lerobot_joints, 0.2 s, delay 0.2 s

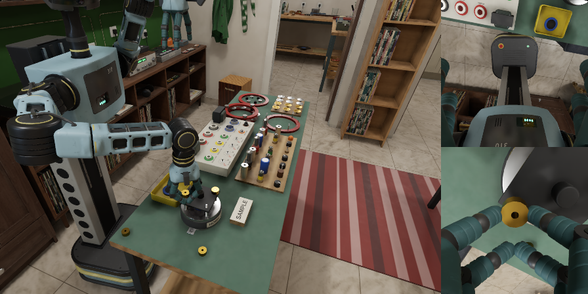R joints 102 54 -109 93 -83 81 -168, 509 -284 124, 0 0 -100, 91 43 0, 18, tips 19 -17 131, 19 18 131, -19 6 127, -19 -7 127. L joints 154 -6 -128 46 -18 111 -46, 412 0 510, 0 0 -100, 0 -100 0, 112, tips 19 66 131, 19 -66 131, -19 -66 131, -19 66 131. Torso joints 673. Base. Camera 702 -811 680, -14 82 -56, 98 19 3
{"right_j1.pos": 102.3, "right_j2.pos": 54.1, "right_j3.pos": -108.8, "right_j4.pos": 93.2, "right_j5.pos": -83.5, "right_j6.pos": 81.0, "right_j7.pos": -167.7, "right_grip.pos": 16, "right_thumb_x.pos": 18.8, "right_thumb_y.pos": -16.6, "right_thumb_z.pos": 130.7, "right_index_x.pos": 18.6, "right_index_y.pos": 17.5, "right_index_z.pos": 130.9, "right_middle_x.pos": -18.6, "right_middle_y.pos": 6.4, "right_middle_z.pos": 127.2, "right_ring_x.pos": -18.6, "right_ring_y.pos": -7.0, "right_ring_z.pos": 127.0, "left_j1.pos": 153.7, "left_j2.pos": -6.3, "left_j3.pos": -127.5, "left_j4.pos": 46.2, "left_j5.pos": -18.4, "left_j6.pos": 111.4, "left_j7.pos": -46.2, "left_grip.pos": 100, "left_thumb_x.pos": 18.6, "left_thumb_y.pos": 66.1, "left_thumb_z.pos": 131.0, "left_index_x.pos": 18.6, "left_index_y.pos": -66.1, "left_index_z.pos": 131.0, "left_middle_x.pos": -18.6, "left_middle_y.pos": -66.1, "left_middle_z.pos": 131.0, "left_ring_x.pos": -18.6, "left_ring_y.pos": 66.1, "left_ring_z.pos": 131.0, "t1.pos": 673.2, "forward.pos": 0.0, "left.pos": 0.0, "turn_left.pos": 0.0}

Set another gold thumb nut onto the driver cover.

{"right_j1.pos": 101.3, "right_j2.pos": 54.1, "right_j3.pos": -109.1, "right_j4.pos": 93.2, "right_j5.pos": -84.1, "right_j6.pos": 79.9, "right_j7.pos": -167.6, "right_grip.pos": 3, "right_thumb_x.pos": 19.1, "right_thumb_y.pos": -7.6, "right_thumb_z.pos": 127.7, "right_index_x.pos": 19.6, "right_index_y.pos": 1.5, "right_index_z.pos": 124.9, "right_middle_x.pos": -18.6, "right_middle_y.pos": 4.3, "right_middle_z.pos": 126.1, "right_ring_x.pos": -18.6, "right_ring_y.pos": -4.8, "right_ring_z.pos": 125.9, "left_j1.pos": 153.7, "left_j2.pos": -6.3, "left_j3.pos": -127.5, "left_j4.pos": 46.2, "left_j5.pos": -18.4, "left_j6.pos": 111.4, "left_j7.pos": -46.2, "left_grip.pos": 100, "left_thumb_x.pos": 18.6, "left_thumb_y.pos": 66.1, "left_thumb_z.pos": 131.0, "left_index_x.pos": 18.6, "left_index_y.pos": -66.1, "left_index_z.pos": 131.0, "left_middle_x.pos": -18.6, "left_middle_y.pos": -66.1, "left_middle_z.pos": 131.0, "left_ring_x.pos": -18.6, "left_ring_y.pos": 66.1, "left_ring_z.pos": 131.0, "t1.pos": 673.2, "forward.pos": 0.0, "left.pos": 0.0, "turn_left.pos": 0.0}
